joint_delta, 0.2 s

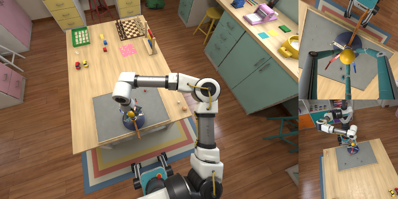R joints 132 22 -107 93 -66 83 160, 545 16 151, 0 0 -100, 7 100 0, 60, tips 0 -36 199, 32 18 199, -32 18 199. Torso joints 154. Base. Camera 266 -23 925, 40 -13 -91, -31 -95 0

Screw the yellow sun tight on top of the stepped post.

R480504526499481518292501t500500500i500500500m500500500 B500500500
